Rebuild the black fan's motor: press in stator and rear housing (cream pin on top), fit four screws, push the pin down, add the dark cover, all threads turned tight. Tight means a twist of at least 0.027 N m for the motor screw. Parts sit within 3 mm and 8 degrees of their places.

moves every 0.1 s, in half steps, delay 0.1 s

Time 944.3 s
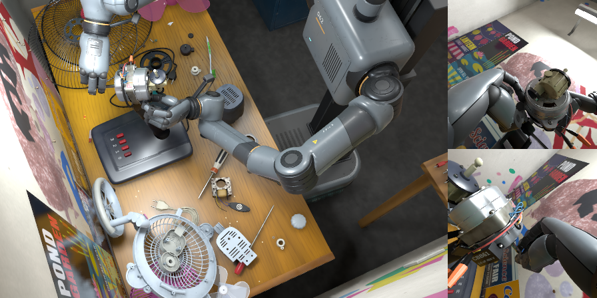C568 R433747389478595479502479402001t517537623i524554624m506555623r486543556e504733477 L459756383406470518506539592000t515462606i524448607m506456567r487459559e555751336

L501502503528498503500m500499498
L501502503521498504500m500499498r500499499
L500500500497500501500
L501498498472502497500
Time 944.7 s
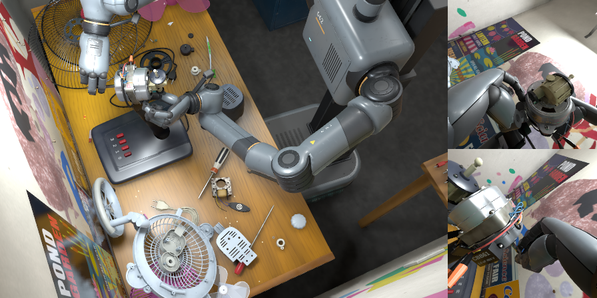C568 R433747389478595479502479402001t517537623i524554624m506555623r486543556e504733477 L459756383407467512504523597000t515461606i524447607m506455564r487458557e555753337

L501498498458502496500
L503498499460502497500
L503498499489502498500
L503500502522498502500
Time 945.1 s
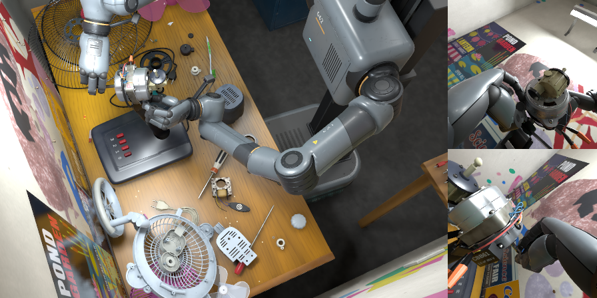C568 R433747389478595479502479402001t517537623i524554624m506555623r486543556e504733477 L460756383406473522507547588000t515461607i524447608m506455563r486458557e556749334

L503500502537496504500e487520518
L503500502535496505500
L503500502522498502500
hold
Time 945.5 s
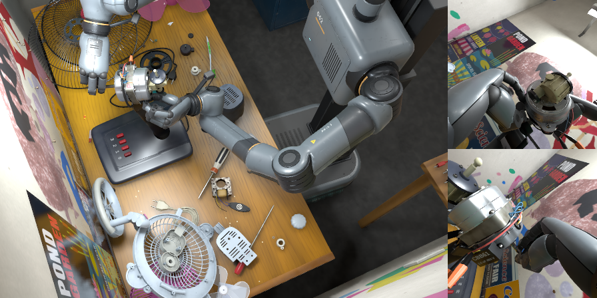C568 R433747389478595479502479402001t517537623i524554624m506555624r486543556e504733477 L460756383406467513504526597000t515461606i524447608m506455563r486458557e554752337

L504500500502500501500i499517486
hold
L503500499497500501500
L504498500484502500500
